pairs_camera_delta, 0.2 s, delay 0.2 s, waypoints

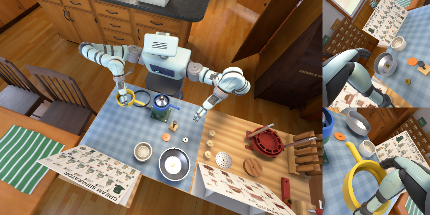R -218 -63 882, -3 46 89, 13 88 -45, 81, tips 14 -22 97, 18 96 100, 4 96 103. L 208 17 711, -3 47 88, 69 -63 36, 81, tips 13 30 90, 18 -108 91, 4 -109 93. Base. Camera 970, 3 -47 -88

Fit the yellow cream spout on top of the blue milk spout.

R: position x=+41 y=-13 z=-25 rotation rx=+1.0 ry=-7.9 rz=-15.1 grip=-1 thumb thumb_x=-3 thumb_y=+11 thumb_z=+4 index index_x=-1 index_y=-21 index_z=+5 middle middle_x=+0 middle_y=-19 middle_z=+2 | L: position x=+0 y=+0 z=+1 rotation rx=-0.1 ry=+0.1 rz=+0.4 index index_x=+0 index_y=+0 index_z=+0 middle middle_x=+0 middle_y=+0 middle_z=+0 | base forward=+0 left=+0 turn_left=+0.0
